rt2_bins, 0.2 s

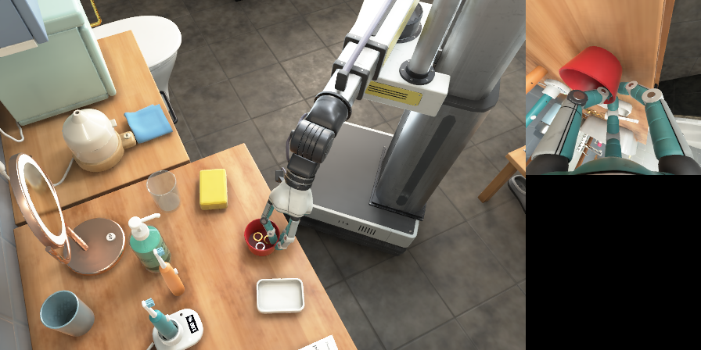R 153 695 34, 8 56 -82, -99 -2 -11, 7, tips 0 -6 145, 12 7 147, -12 6 147. Camera 53 1050 901, 19 -49 -85, -94 -34 0

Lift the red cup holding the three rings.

0 128 129 134 139 128 126 255 128 128 128 128 128 128 128 128 128
